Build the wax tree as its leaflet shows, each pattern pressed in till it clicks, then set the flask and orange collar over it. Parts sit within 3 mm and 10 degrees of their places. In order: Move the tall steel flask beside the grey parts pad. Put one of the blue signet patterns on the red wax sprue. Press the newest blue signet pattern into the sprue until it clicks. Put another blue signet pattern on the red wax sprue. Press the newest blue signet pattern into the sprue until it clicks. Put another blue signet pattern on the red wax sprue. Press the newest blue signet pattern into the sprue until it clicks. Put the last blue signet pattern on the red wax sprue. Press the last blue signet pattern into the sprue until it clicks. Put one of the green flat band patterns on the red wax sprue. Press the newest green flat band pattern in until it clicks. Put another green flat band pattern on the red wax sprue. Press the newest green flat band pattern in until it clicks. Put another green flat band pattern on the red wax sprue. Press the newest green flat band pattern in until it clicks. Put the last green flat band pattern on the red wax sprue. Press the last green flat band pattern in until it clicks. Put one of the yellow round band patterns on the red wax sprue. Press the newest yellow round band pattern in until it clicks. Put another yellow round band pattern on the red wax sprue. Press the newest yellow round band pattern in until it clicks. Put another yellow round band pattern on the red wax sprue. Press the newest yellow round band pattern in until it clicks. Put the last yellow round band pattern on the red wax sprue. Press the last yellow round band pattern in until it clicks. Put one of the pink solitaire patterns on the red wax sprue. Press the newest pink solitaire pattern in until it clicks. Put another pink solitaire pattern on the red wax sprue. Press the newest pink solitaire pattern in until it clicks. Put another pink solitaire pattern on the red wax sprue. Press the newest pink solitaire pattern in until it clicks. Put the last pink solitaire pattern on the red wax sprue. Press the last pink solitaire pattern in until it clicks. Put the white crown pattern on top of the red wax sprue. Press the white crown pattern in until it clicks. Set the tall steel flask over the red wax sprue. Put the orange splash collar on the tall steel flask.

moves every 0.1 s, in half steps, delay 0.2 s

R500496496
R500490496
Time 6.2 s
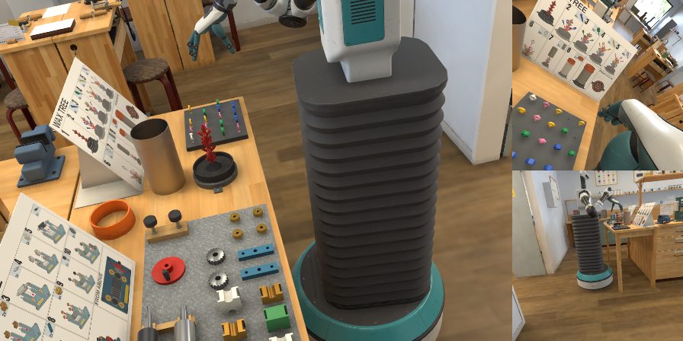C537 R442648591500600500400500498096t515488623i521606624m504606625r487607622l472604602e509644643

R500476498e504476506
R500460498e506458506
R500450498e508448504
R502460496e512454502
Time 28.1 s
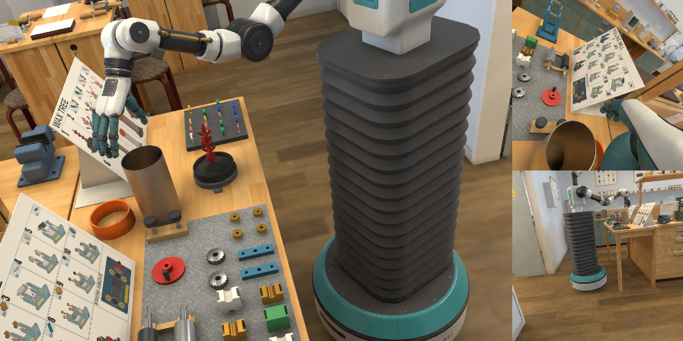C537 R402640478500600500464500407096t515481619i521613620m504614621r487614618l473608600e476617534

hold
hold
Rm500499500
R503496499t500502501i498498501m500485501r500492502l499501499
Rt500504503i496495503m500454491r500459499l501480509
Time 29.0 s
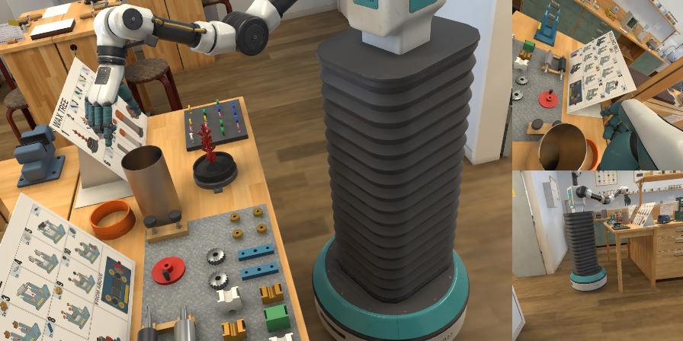C537 R401635478500600500464500407082t515485622i517608623m505555600r487555605l475569606e474613534

Rl501499484
Rr500501497l501500495
Rr500500498 B499497500
B495490499
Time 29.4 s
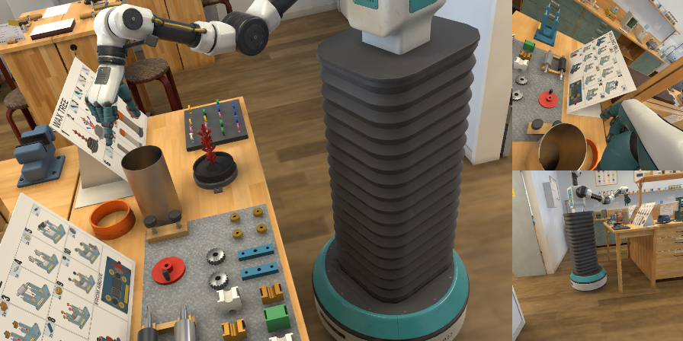C537 R401635478500600500464500407072t515488623i515606624m506544574r490540568l479539562e474613534

Rl500500499 B489481498
B485473498
B483468497
B482467497
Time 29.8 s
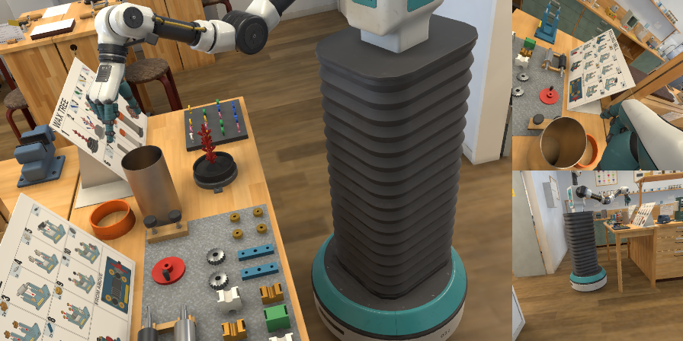C537 R400635484500600500463500407072t515488623i515606624m506544574r490540566l479539560e474614539

B483470497
B488478498
B493488499
hold
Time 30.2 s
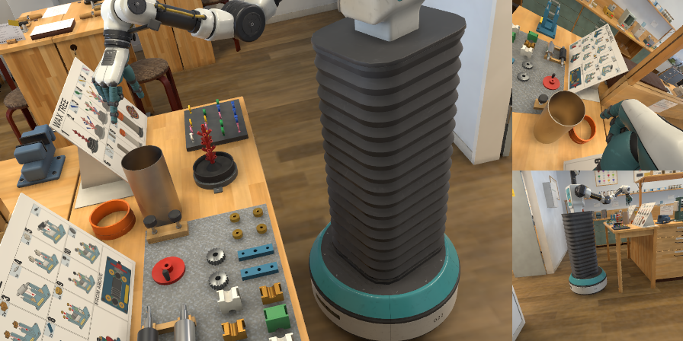C537 R398635504501600499463499407072t515488623i515606624m506544574r490540566l479539560e473613557

hold
hold
hold
hold
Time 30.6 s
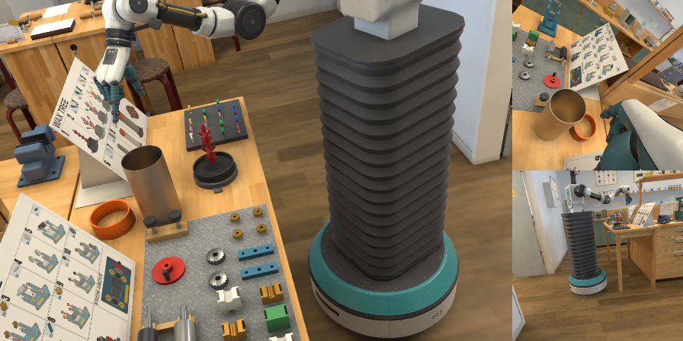C537 R399635502500600500463500407072t515488623i515606624m506544574r490540566l479539560e473613558

hold
hold
hold
hold
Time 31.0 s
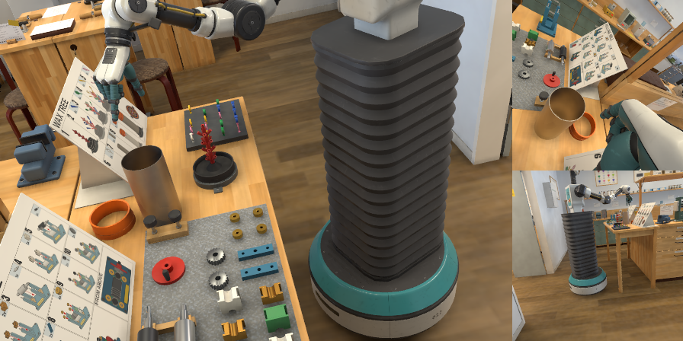C537 R398635504500600500463500407072t515488623i515606624m506544574r490540566l479539560e473614558

hold
R508502510501498503500t500505501i500495501
R513508522500496507500t500511502i500489502
R522520537501494510500t500513501i500486501
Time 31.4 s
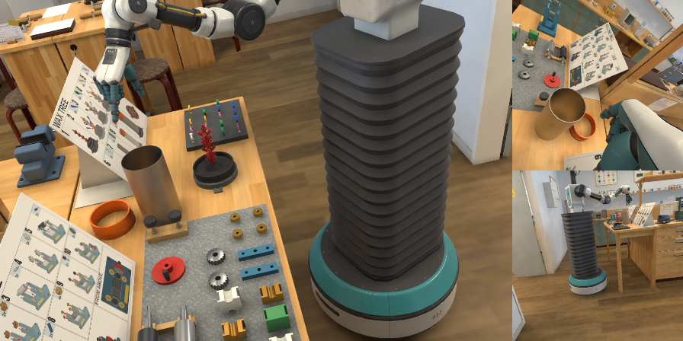C537 R399635504500600500463500407071t515488623i515605624m506544574r490540566l479539560e473613558

R532528552502492515500t500512500i500487500
R542540574504488521500t500510500i500489500
R549550590503486525500t500511500i500488500
R554554597504484528500t500512500i500487500
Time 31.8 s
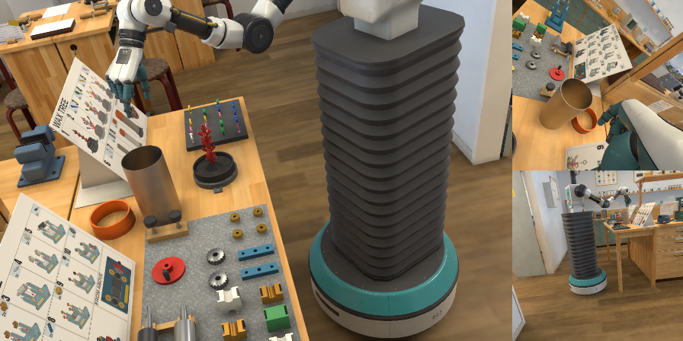C537 R403640513491600500468497405048t515503625i515588625m506544574r490540566l479539560e477625562

R556556601505482531500t500510500i500488500
R555556603505482531500t500509500i500489500
R555558603505482531500t500509500i500495500
R553556602505482531500t500506500
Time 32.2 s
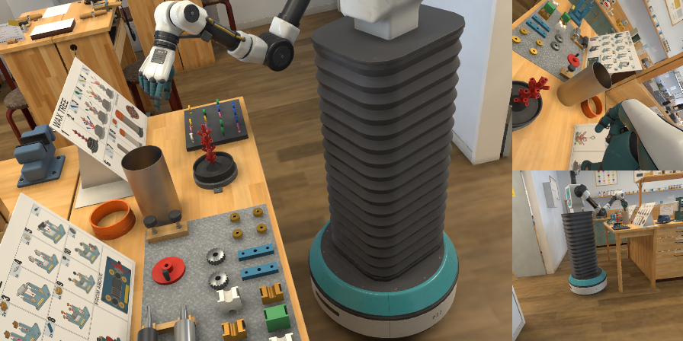C537 R413651533470595501480494402027t515516625i515573625m506544574r490540566l479539560e489648577

R555556603506482529500t501508498i501489498m500500499r500500499l500501499
R555556603506482529500t500503500i499497500m501500500r500501500
R553554599503484530500t501511498i501490498m500500499r500500499
R550552595502484527500t500501500i499500500m500500501r500500501l501500500
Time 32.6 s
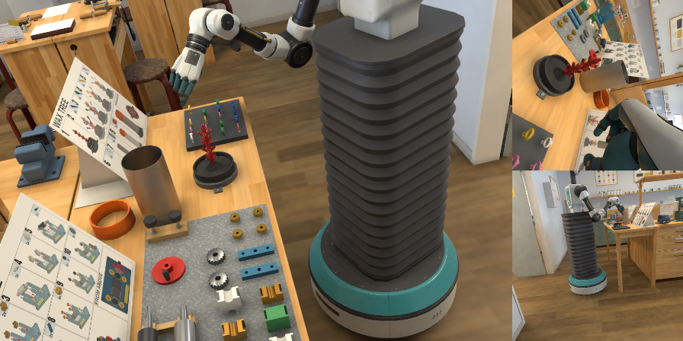C537 R423663555449586499493495400013t515526624i516565625m506544574r490540566l478539560e504661607

R549550590502484527500t500499500i500504500
R545550585503486525500i499506501
R541548576503486523500
R534546564504488521500
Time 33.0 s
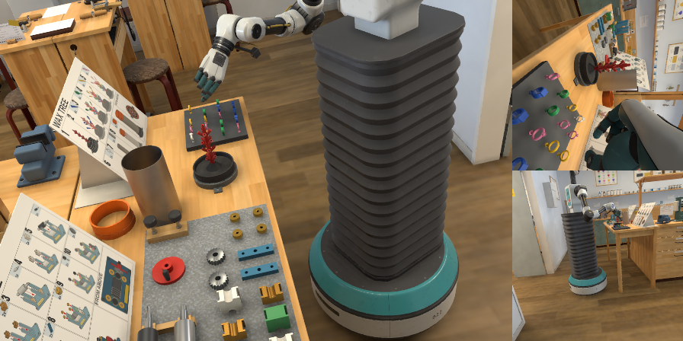C537 R434675577432573493507497400012t515527624i516566625m506544575r490540566l479539560e521647657

R527544551503490518500
R516534531500494512500
R505524510
R498512499
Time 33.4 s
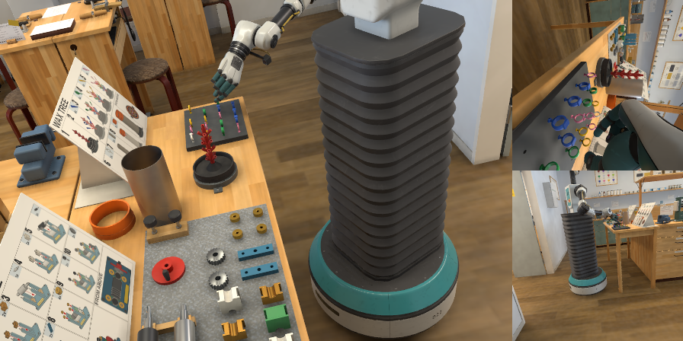C537 R439683587425565489514500401013t515527624i515567625m506544575r490540566l479539560e525634670

hold
hold
hold
hold
hold
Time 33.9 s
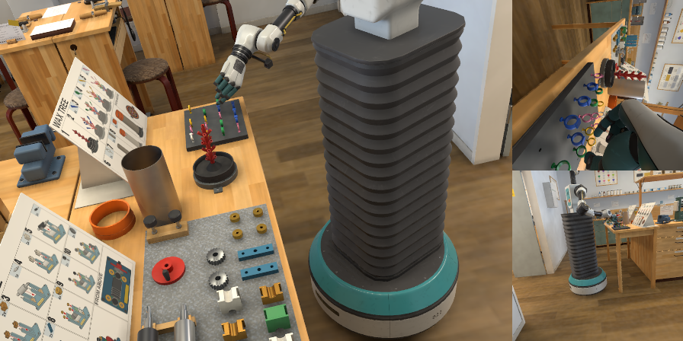C537 R439686588424564489514499401013t515527624i515567625m506544575r490540566l479539560e527634670

R499498495
R496498495
hold
R499500497
hold
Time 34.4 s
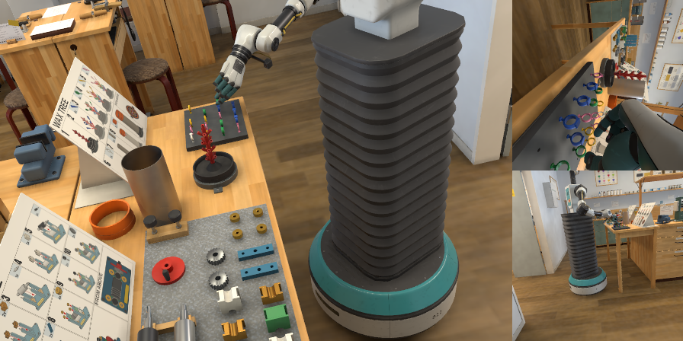C537 R439685588424564489514499401013t515527624i515567625m506544575r490540566l479539560e527635669

hold
R499510495
R499522495
R499528495
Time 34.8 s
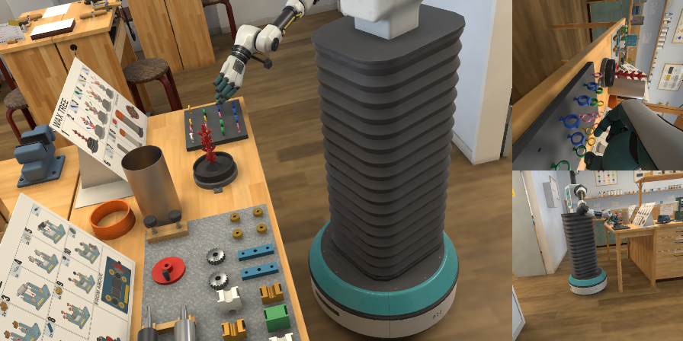C537 R439686588424564489514500401013t515527624i515567625m506544575r490540566l479539560e527635669

R499526495
R500518496t500503499i500497499m500500498r500500498l500500499
R499510497t500504500i500496500m500500499r500500499l500499500
hold
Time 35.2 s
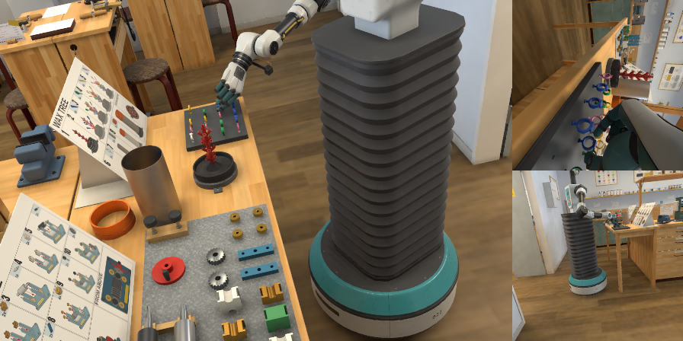C537 R439692587424564489514499401013t515527624i515566625m506544574r490540566l479539559e531641664

Ri500498501m500500501r500500501l500500501
Rt500498500i500501500
Rt500502500i500497499m500500499r500501499l500501499
Rm500500497r500500497l501500497
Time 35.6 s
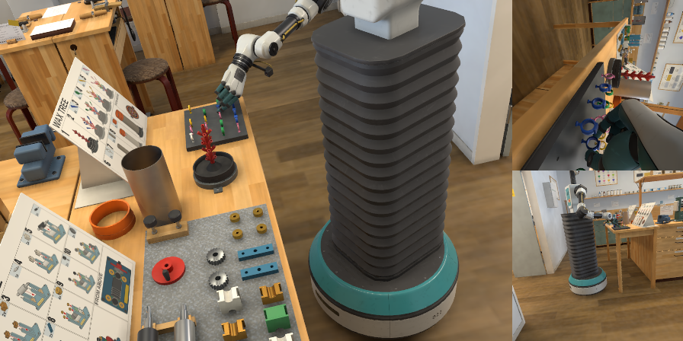C537 R439693587424564489514499401009t515530624i515564626m506544574r490540566l478539560e531642664

Rt500504499i500496499l501500497
Rm500500497r500500497
Rm500500497l500501498
R501496498r500501498
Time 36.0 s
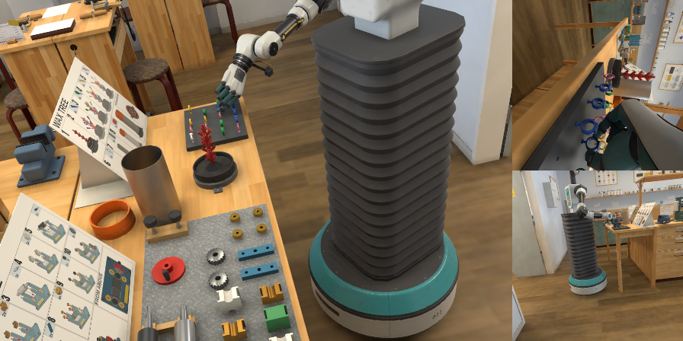C537 R439693587424564489514499401008t515530624i515563625m506544571r490540563l479539557e531642664

R501492498
R499484497m500500499
R498474496
R495462490
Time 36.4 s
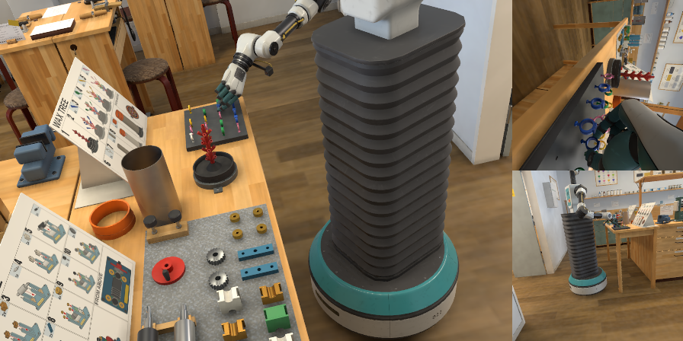C537 R439692587424564489514499401008t515530624i515563625m507544569r490541561l479540555e531641664

R491452480502500501500
R471448466504504500500
R450448456510510499500
R428460452516516496500
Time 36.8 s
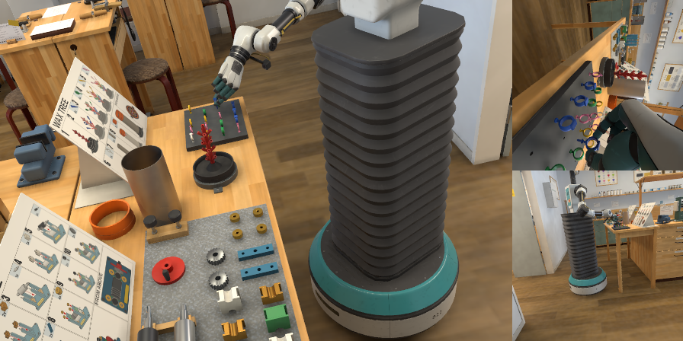C537 R436683584424564490513501401008t515530624i515563625m507544568r490541561l479540555e526640665

R416474450519520492500
R414492446519520484500
R415502440521518477500
R423508426519510469500
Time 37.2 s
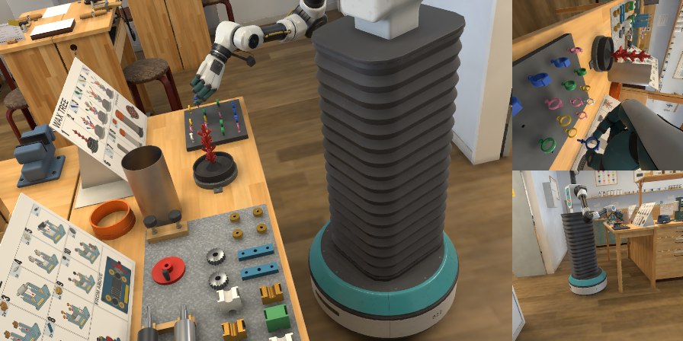C537 R422677577426567505503511401008t515530624i515563625m507544568r490541561l479540555e520655646

R435510405512500461500
R454506391507490457500
R471498380502480457500
R490486377500472461500
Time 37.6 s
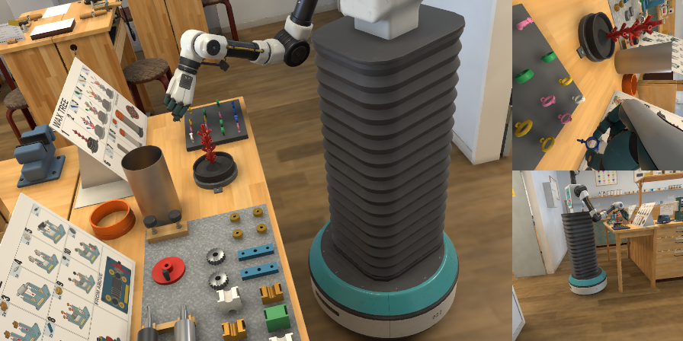C537 R406681557448584516505521402008t515530624i515563625m507544568r490541561l479540555e497658600

R503478378497466463500
R516472384496460467500
R526466387494456471500
R538464394495452474500
